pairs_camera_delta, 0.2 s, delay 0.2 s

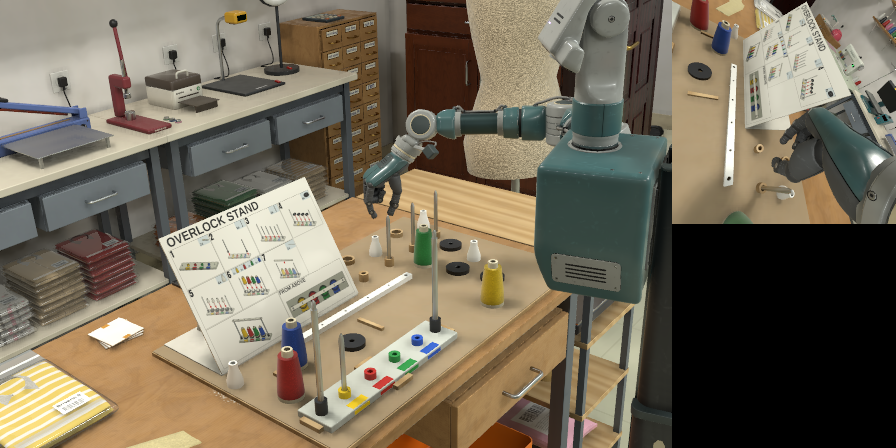R 108 -29 1914, 4 90 44, -96 15 -22, 13, tips 15 27 124, 15 67 125, 6 44 74, -10 40 66, -22 39 60. Base. Camera 941, -6 -91 -40

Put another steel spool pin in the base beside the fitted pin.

position x=+16 y=-19 z=+75 rotation rx=+0.5 ry=-0.1 rz=+0.1 grip=+1 thumb thumb_x=+0 thumb_y=+0 thumb_z=+0 index index_x=-1 index_y=+1 index_z=+0 middle middle_x=+0 middle_y=+0 middle_z=+0 ring ring_x=+0 ring_y=+0 ring_z=+0 little little_x=+0 little_y=+0 little_z=+0
